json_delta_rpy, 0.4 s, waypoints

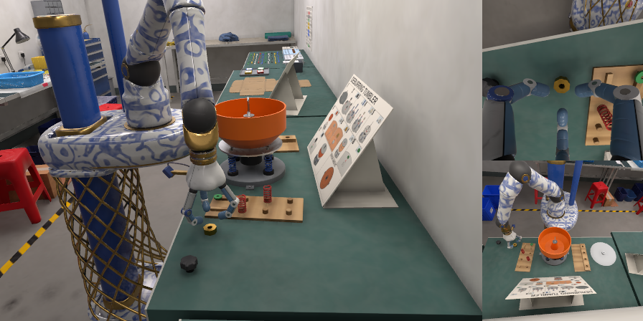R 294 -348 42, -1 0 -100, 63 77 0, 43, tips 0 -30 133, 25 14 132, -26 14 133. Base. Camera 449 -1065 506, -9 91 -40, 100 7 -6

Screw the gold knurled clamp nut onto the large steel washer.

{"arm": {"position": {"x": -2.1, "y": -0.5, "z": -38.5}, "thumb": {"thumb_x": 0.0, "thumb_y": 0.1, "thumb_z": 0.0}, "index": {"index_x": 0.6, "index_y": -0.3, "index_z": -0.1}, "middle": {"middle_x": 0.2, "middle_y": -0.7, "middle_z": -0.1}}, "base": {"forward": -0.1, "left": -0.2, "turn_left": 0.0}}
